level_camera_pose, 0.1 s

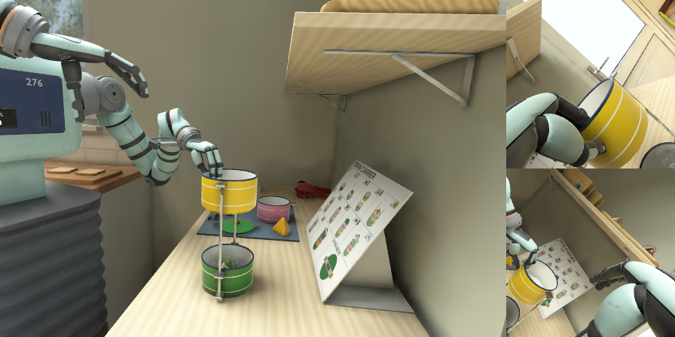R -221 -8 451, 38 91 19, 81 -42 40, 81, tips 13 -10 103, 20 89 104, 5 90 105. L -91 154 658, 34 91 -25, -72 42 55, 0, tips 13 -33 104, 19 -44 105, 6 -45 105. Base. Camera 1259, 1 19 98, 100 -4 0
R445498363538591519581458540081t500500500i500500500m500500500 L477538415534591475428542555000t500500500i500500500m500500500 B500500500

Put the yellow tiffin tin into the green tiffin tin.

L477540415534590475428543555000t503487495i499506497m499507496
